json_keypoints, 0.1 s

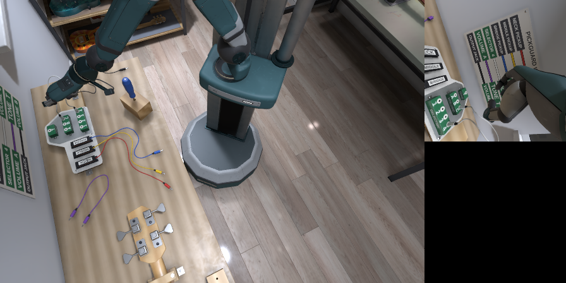R 430 -479 1014, 1 -56 -83, 88 -39 27, 17, tips 17 25 107, 18 69 108, 6 44 74. Base. Camera 697 145 1712, -41 -13 -90, -36 93 3
{"arm": {"points": [429.4, -412.5, 1113.6, 414.0, -472.2, 1009.1, 446.5, -486.5, 1019.0], "thumb": [17.5, 24.6, 106.5], "index": [17.5, 69.2, 107.8], "middle": [6.0, 43.6, 74.0]}, "base": [0.0, 0.0, 0.000]}

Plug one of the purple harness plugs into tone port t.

{"arm": {"points": [456.8, -399.6, 1101.6, 450.8, -448.0, 990.5, 481.8, -464.1, 1001.9], "thumb": [17.4, 24.4, 106.5], "index": [17.6, 69.3, 107.7], "middle": [5.8, 43.8, 73.8]}}
